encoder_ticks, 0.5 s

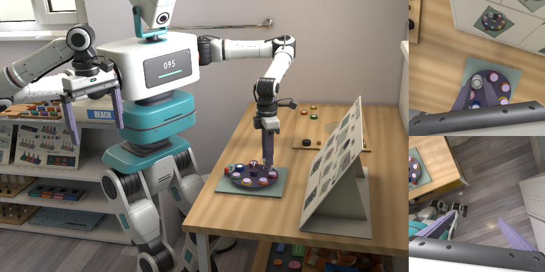R joints 168 84 -129 128 -59 115 -131, 262 -359 304, 0 0 -100, 0 -100 0, 128. L joints 90 42 -102 108 -93 79 -59, 426 168 64, -1 0 -100, 81 -59 -1, 32. Torso joints 338. Base. Camera 1286 -889 748, -68 61 -40, 69 72 -7
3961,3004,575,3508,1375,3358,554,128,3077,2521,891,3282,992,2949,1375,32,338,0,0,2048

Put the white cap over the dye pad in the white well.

3961,3004,575,3508,1375,3358,554,128,3070,2517,889,3278,984,2942,1375,23,338,0,0,2048
